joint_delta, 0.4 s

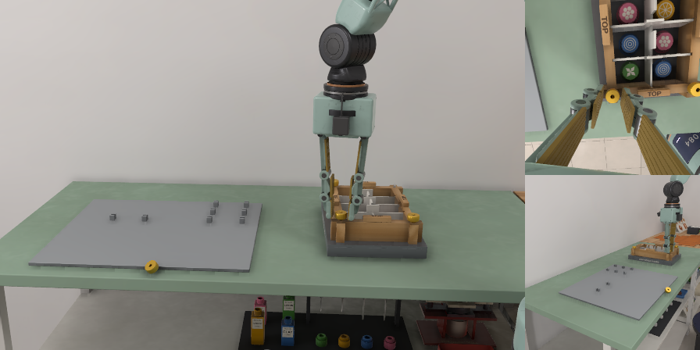R joints 6 18 132 0 30 -121, 543 -52 105, -1 0 -100, -90 -43 0, 34. Torso joints 22. Base. Camera -93 950 530, 62 -73 -29, -76 -65 0

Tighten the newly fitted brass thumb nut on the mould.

R499500500496500136500
